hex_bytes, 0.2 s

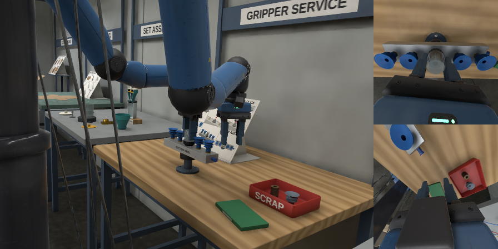R 152 218 947, 0 100 0, 98 0 18, 39. L 23 249 1134, 0 100 0, 43 0 -90, 42. Base. Camera 387, 1 18 98, 100 -5 0

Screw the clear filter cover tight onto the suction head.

800800800800800800956802803805800800800AD8800800800
